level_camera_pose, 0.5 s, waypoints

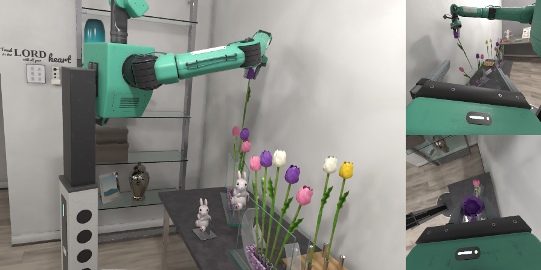R 256 51 1678, -16 93 34, 96 7 27, 44. L -303 68 1889, 82 7 -57, -55 41 -73, 110. Base. Camera 1528, 2 23 97, 100 -8 0
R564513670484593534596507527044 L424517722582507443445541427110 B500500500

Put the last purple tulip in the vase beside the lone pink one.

R556559675471593523574507566039
